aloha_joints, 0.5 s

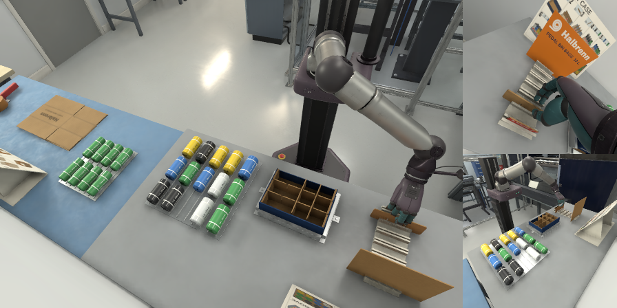R joints -9 70 56 89 73 -66 -69, 526 355 75, 0 0 -100, 99 -11 0, 16, tips 15 31 124, 24 62 125, 6 63 125, -10 40 66, -21 39 60. Torso joints 756. Base. Camera 1073 85 955, -55 -31 -78, -37 92 -11
[-0.163, 1.227, 0.977, 1.547, 1.278, -1.157, -1.204, 0.17, 0.015, 0.031, 0.124, 0.024, 0.062, 0.125, 0.006, 0.063, 0.125, -0.010, 0.040, 0.066, -0.021, 0.039, 0.060, 0.756, 0.000, 0.000, 0.000]

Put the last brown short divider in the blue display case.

[-0.176, 1.258, 0.953, 1.535, 1.250, -1.143, -1.179, 0.17, 0.015, 0.031, 0.124, 0.024, 0.062, 0.125, 0.006, 0.063, 0.125, -0.010, 0.040, 0.066, -0.021, 0.039, 0.059, 0.756, 0.000, 0.000, 0.000]
